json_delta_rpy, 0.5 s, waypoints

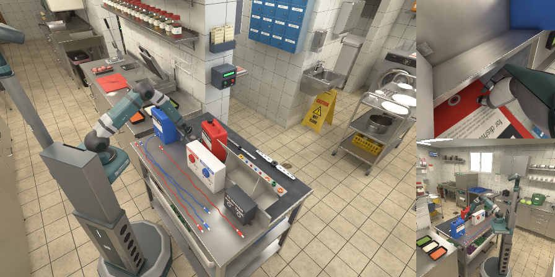R 581 -341 103, 21 -79 -57, 56 57 -60, 2, tips 15 34 125, 16 59 126, 7 43 74. Base. Camera -549 -802 1138, 72 26 -64, 34 -94 1

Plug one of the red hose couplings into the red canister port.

{"arm": {"position": {"x": 17.8, "y": -14.4, "z": -4.3}, "rotation": {"roll": 0.0, "pitch": 0.0, "yaw": -0.5}, "grip": 0.00, "thumb": {"thumb_x": 0.7, "thumb_y": 10.3, "thumb_z": -1.6}, "index": {"index_x": 1.9, "index_y": -11.2, "index_z": -1.7}, "middle": {"middle_x": 0.0, "middle_y": 0.0, "middle_z": 0.1}}, "base": {"forward": -0.2, "left": 0.0, "turn_left": 0.0}}
